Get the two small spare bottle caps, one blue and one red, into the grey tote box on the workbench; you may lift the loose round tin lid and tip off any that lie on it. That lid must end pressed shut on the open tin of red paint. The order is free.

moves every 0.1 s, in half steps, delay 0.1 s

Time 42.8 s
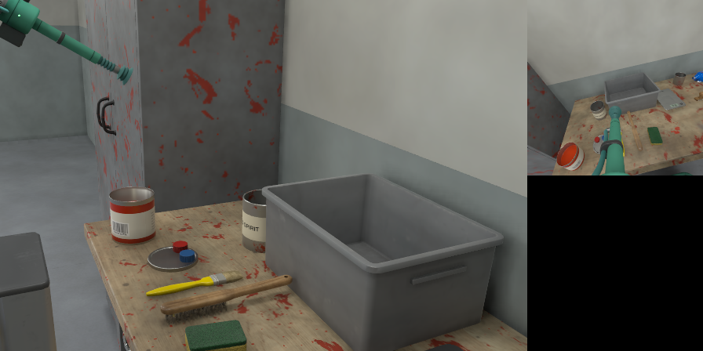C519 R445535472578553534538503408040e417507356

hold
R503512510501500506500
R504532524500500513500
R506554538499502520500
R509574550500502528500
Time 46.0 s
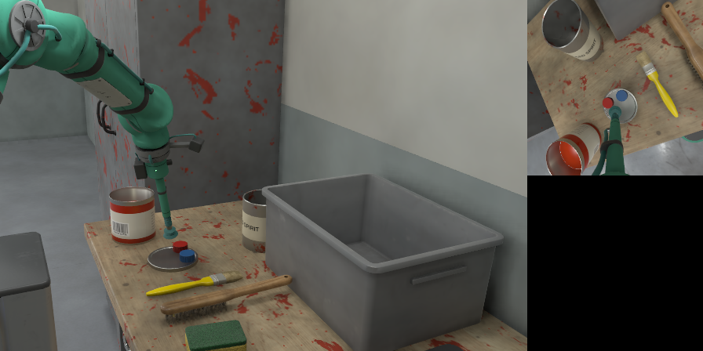C519 R453629518509596526512524404040e418513417

R500506500492500504500
R501516498482500506500
R503524500475500509500
R502528501471500510500
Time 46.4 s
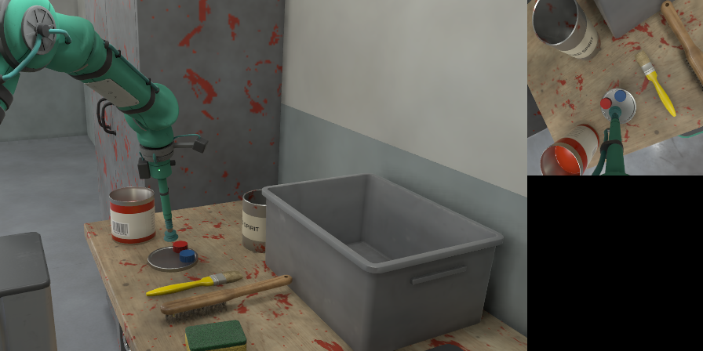C519 R453631518506598517511516402040e420514421

R502534501475500509500
R503540500482500506500
R501534498490500503500
R498528499
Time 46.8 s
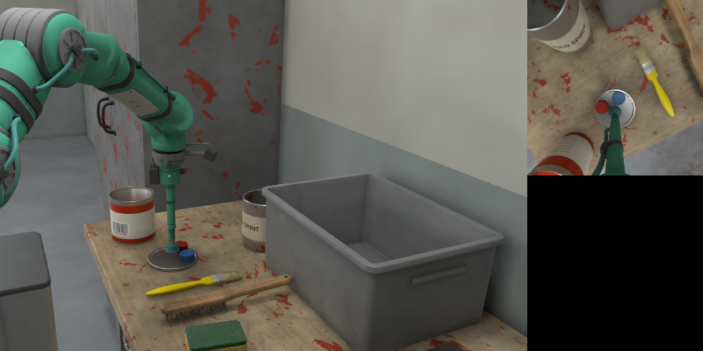C519 R454639518500600500511500401040e425521435

R498518499
R500514497
hold
hold
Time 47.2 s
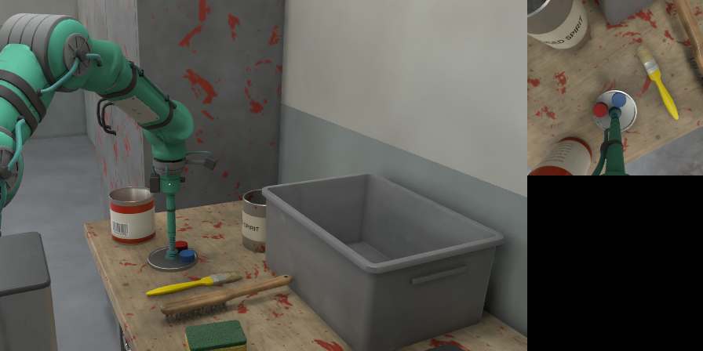C519 R454643518500600500511500401040e425523437

hold
R500500500500500500460
hold
hold
hold
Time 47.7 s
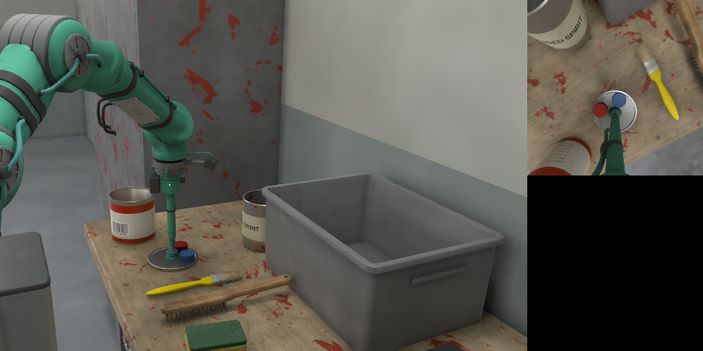C519 R454643518500600500511500401040e425523437

hold
hold
R500492500
R500482500
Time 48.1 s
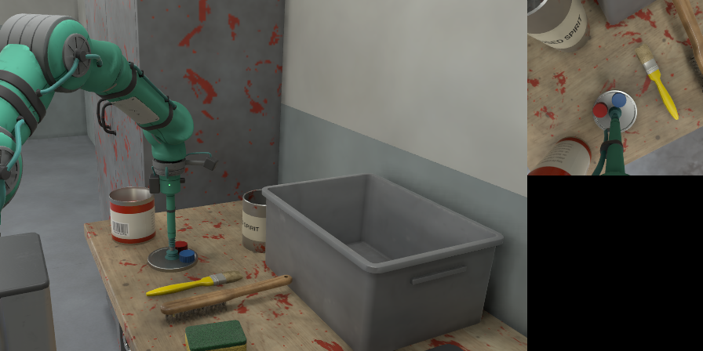C519 R454643518500600500511500401000e425523437

R502464501
R507446501
R510434500
R511432499499500502500
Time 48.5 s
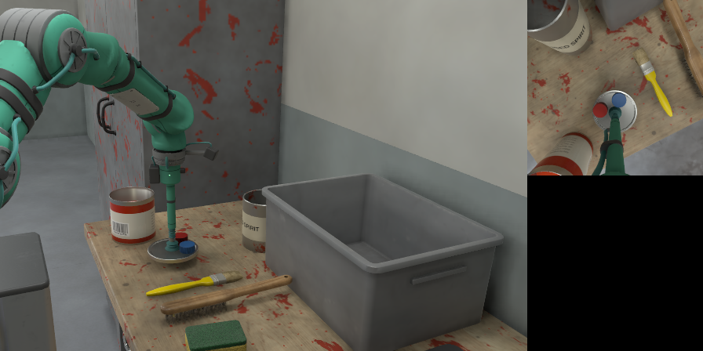C519 R454636518501600500511500401000e425521435

R512442497
R511458499
R508476499
R504490501
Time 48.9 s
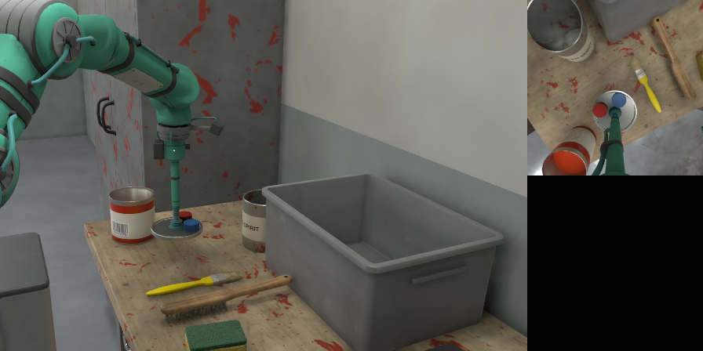C519 R457623517500600500511500401000e425517431

hold
hold
hold
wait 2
R500502503
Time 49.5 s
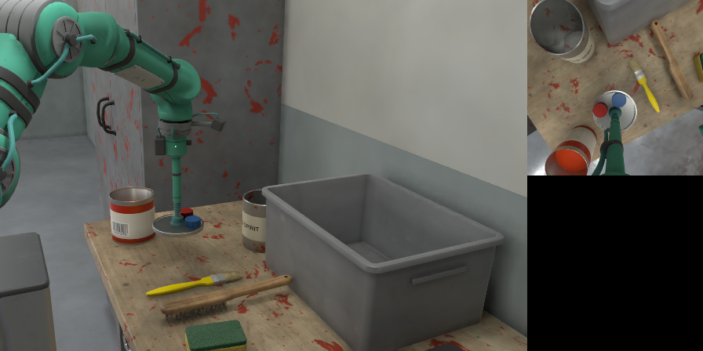C519 R457622517500600500511500401000e425517432

hold
hold
hold
R507488501500504500500
R517472498500510500500
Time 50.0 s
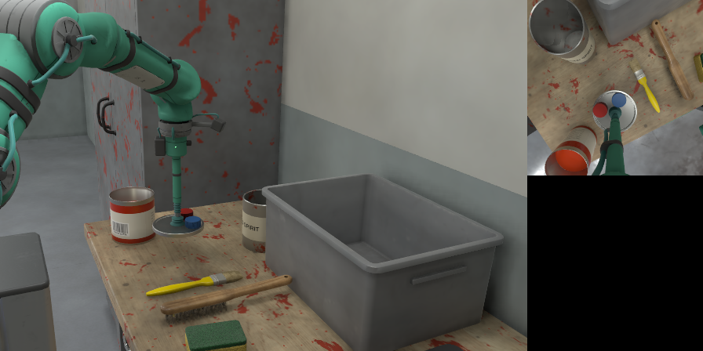C519 R457622517500600500511500401000e425517431

R528456497500518500500
R535444495500524500500
R546434493500530500500
R556430491498534499500
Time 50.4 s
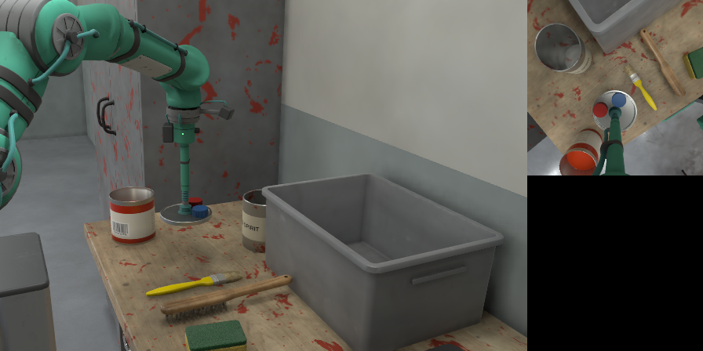C519 R463613516500600500498500400000e426516430

R566432488498534499500
R571438488500534500500
R577446487501536498500
R581452485500536497500
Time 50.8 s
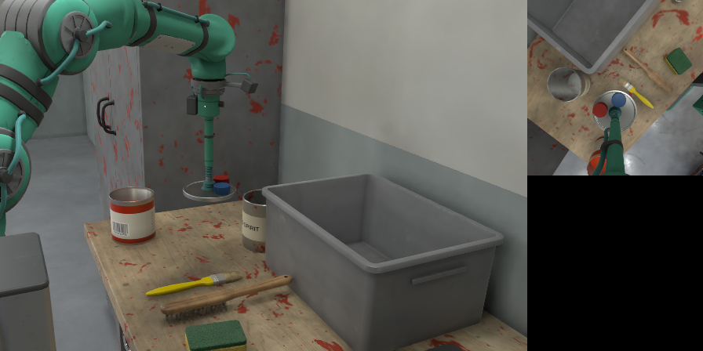C519 R479597513500600501469501405000e433516429

R585460483500534497500
R591468482501534498500
R592478481501532498500
R593486482501530498500
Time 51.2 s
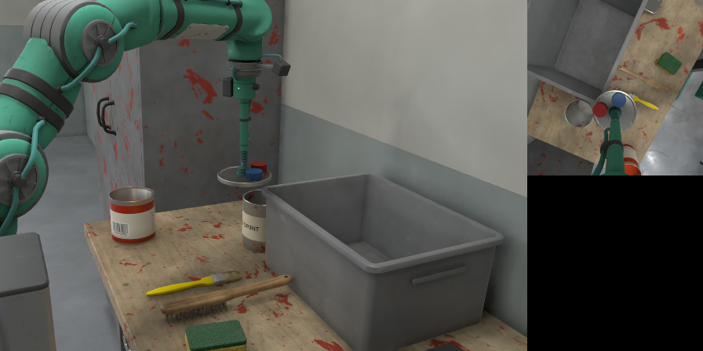C519 R498589509501600501445502417000e442520431

R593496482502528497500
R593500482502528497500
R592506481502528497500
R591512482502528497500
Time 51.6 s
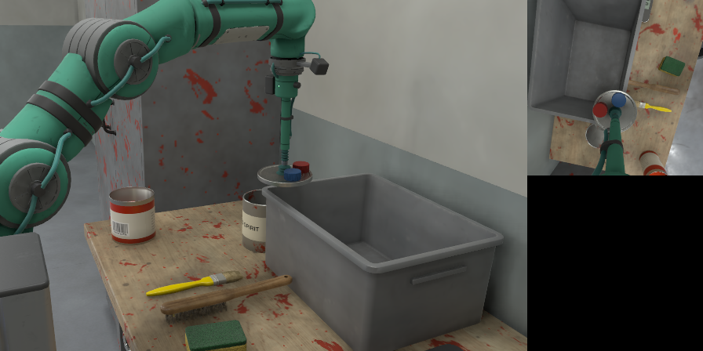C519 R519588504502600503428504431000e454527433

R589518484501528498500
R586524484503528500500
R584534485504530498500
R577538487504530498500
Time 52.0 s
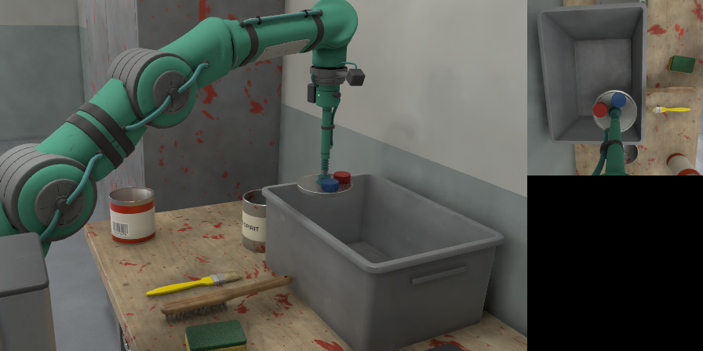C519 R536592500503600504416505446000e464535435

R567552492503530500500
R558564495504530501500
R540570498507528501500
R526574503507524501500
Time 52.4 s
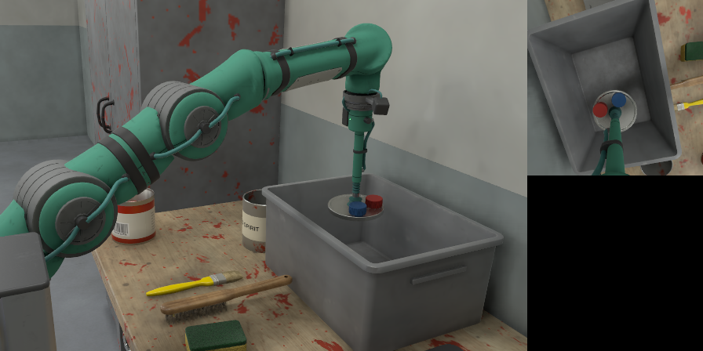C519 R552605498504600506405506470000e474547435

R515576507507522501500
R510576510510520503500
R508566516519520502500
R508556522529518502500
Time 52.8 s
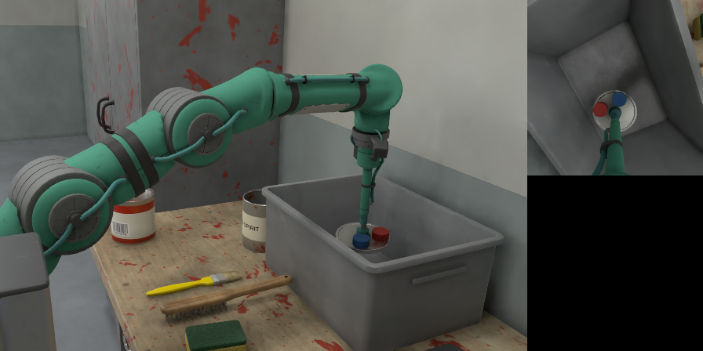C519 R555620499504599511401505485000e475547434

R509540525534512502500
R509526525534508502500
R509512527534506502500
R508502529536504500500
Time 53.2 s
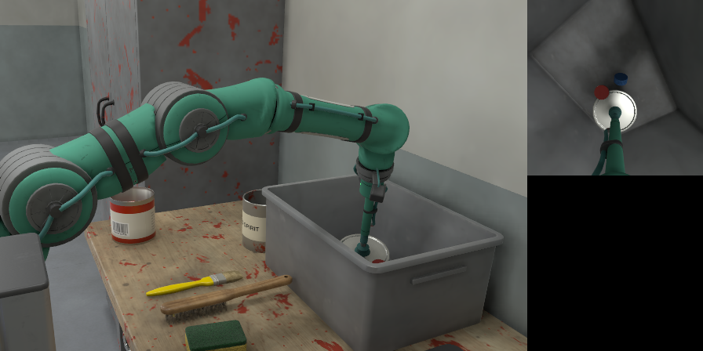C519 R557630504504593537400505497000e474544425

R507498526534502499500
R505494522531502499500
R505492519526502500500
R505492517521500499500
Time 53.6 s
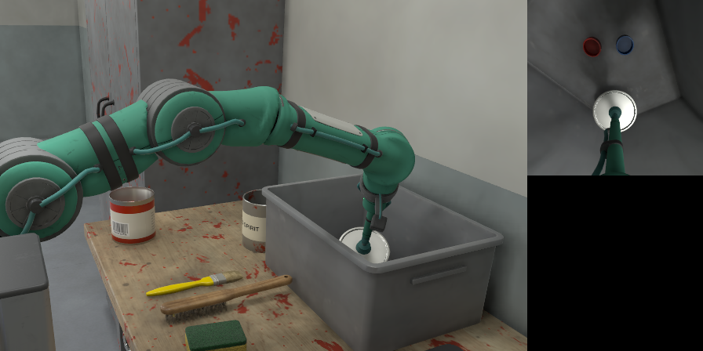C519 R559629508505583556400506500000e473542421

R503498510
hold
R499500504500500500500
hold
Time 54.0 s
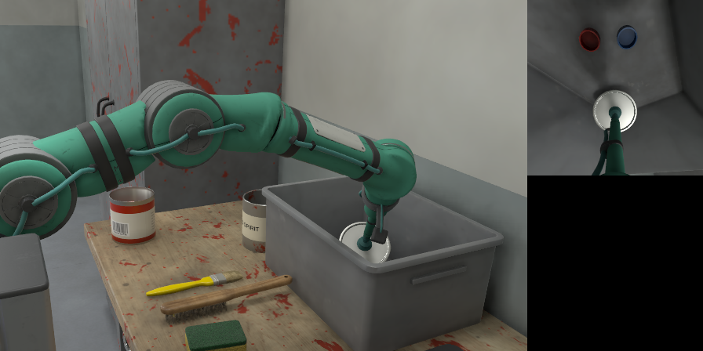C519 R559628510505577564400506501000e473543419

hold
R500476497498502496500
R496446492497504490500
R492420488496504486500
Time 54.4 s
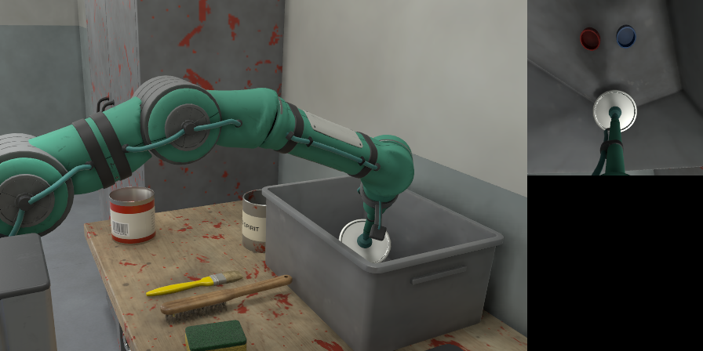C519 R559622509509577564401510503000e470538418

R487408487494504485500
R480398487494506485500
R469398491494506485500
R458406498495506483500
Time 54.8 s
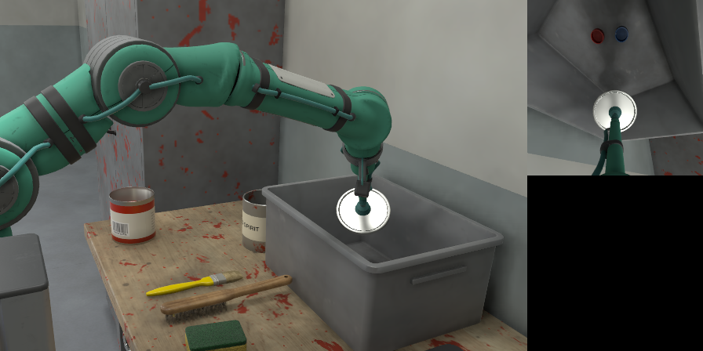C519 R554601506521577561403522506000e456525413

R446414503495506483500
R430426514497506488500
R419440522499504489500
R411462529499502492500
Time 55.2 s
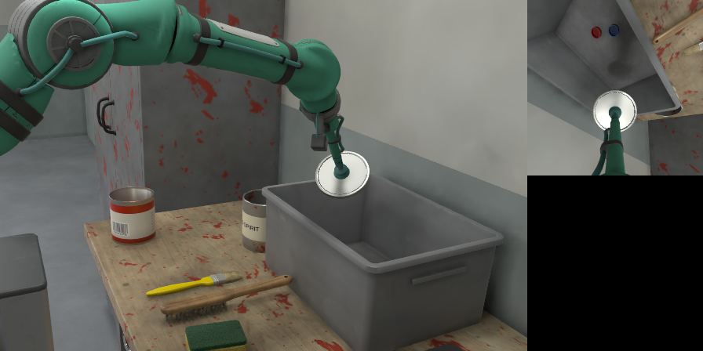C519 R541585507532575558406532510000e442516409

R404478534501500496500
R401496538501500498500
R402504540
R401510541500498503500
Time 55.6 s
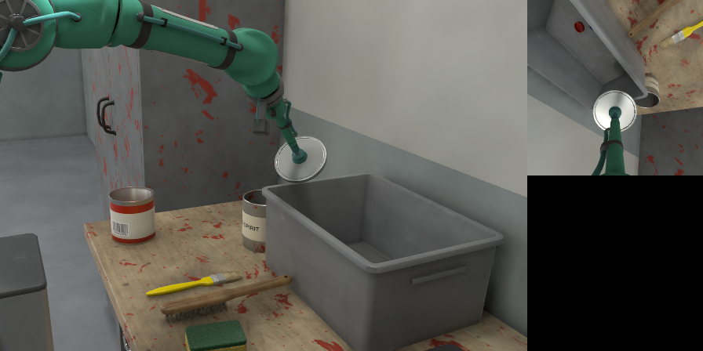C519 R519581514536573559408536512000e427511404

R401516541498498506500
R404520541494498508500
R404522541491496511500
R404526541490496513500
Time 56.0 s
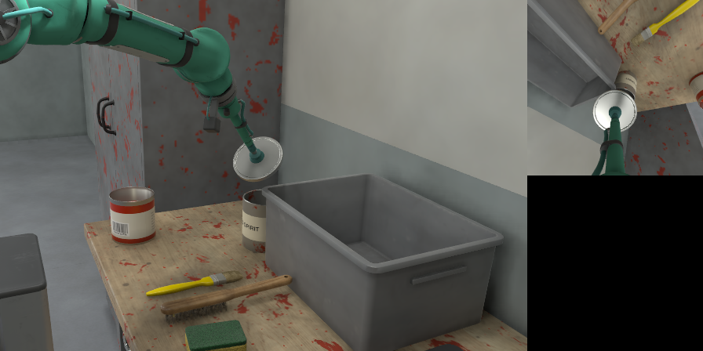C519 R494585524532576556406532509000e419509403

R405530539489498514500
R406532541486498514500
R406534541485496516500
R406538541484496518500
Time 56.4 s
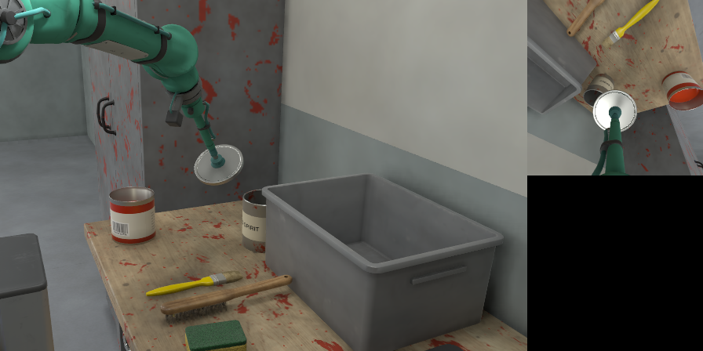C519 R473592532523585548403523505000e418510409

R408538539482496519500
R411540539481496521500
R417540537484498520500
R434532529486498517500
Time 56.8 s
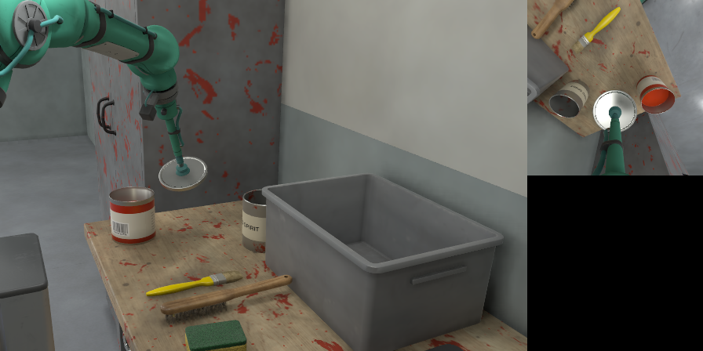C519 R453601540509593536400510501000e419514422

R454524520490498513500
R477512513494498508500
Re500512503
R500500503
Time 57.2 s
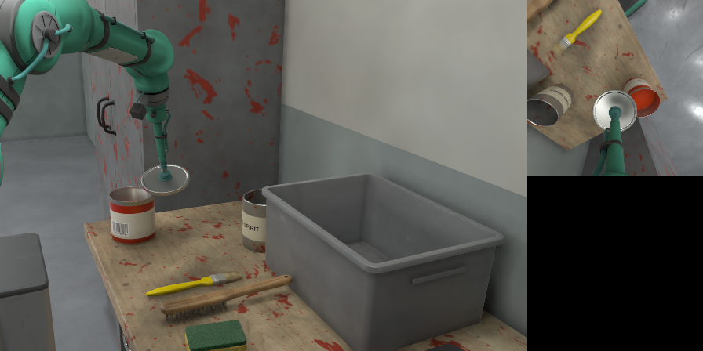C519 R447604543503595531400504499000e419516428

hold
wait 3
R502502504
hold
hold
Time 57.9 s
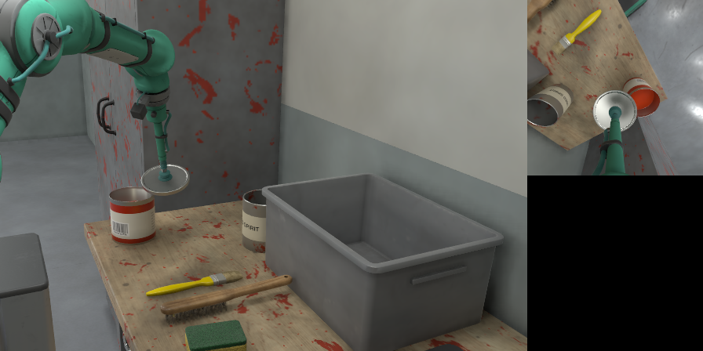C519 R447604543503595531400504499000e419517428

hold
R482504506497500500500
R461506507
R446510511494500501500
R437512511492500501500
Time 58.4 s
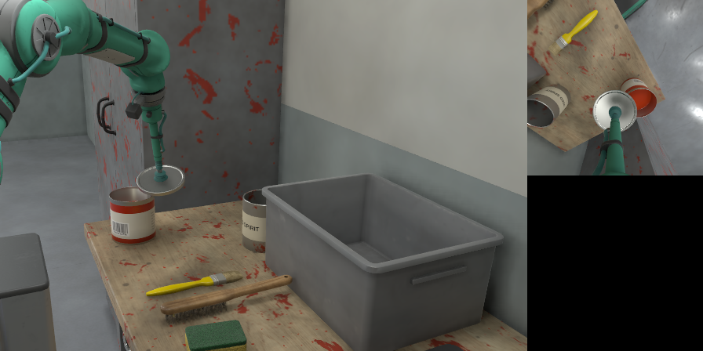C519 R443605543503595530400504499000e418517429

R439516513492500501500
R447514512493500502500
R457512509495500503500
R467514507496500502500
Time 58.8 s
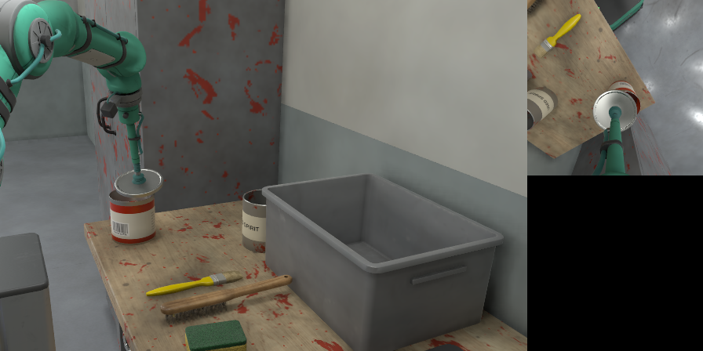C519 R428608546503597524400503499000e414519434

R482518506496500502500
R495522509494500501500
R501522511494500501500
R501518511494500501500
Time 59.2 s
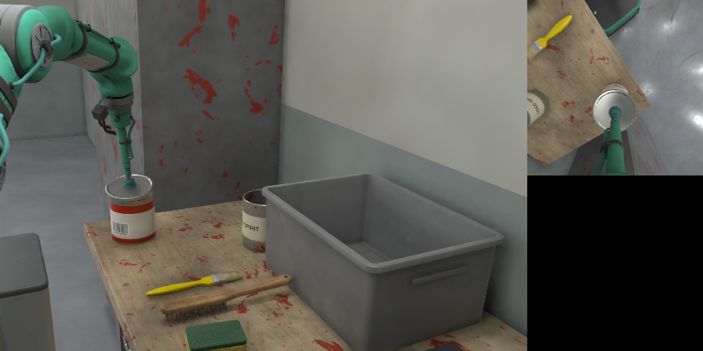C519 R425612547502598520400502499000e413521438

R503512512494500501500
R503508515492500501500
R503508512486500502500
R501510511483500502500
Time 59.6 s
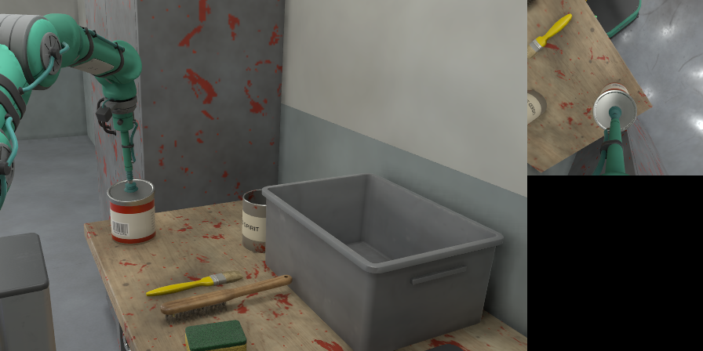C519 R425614549501599514400501499000e414526446

R503510510484500500500
R501510508486498502500
R501512506492500501500
R501514506494500501500
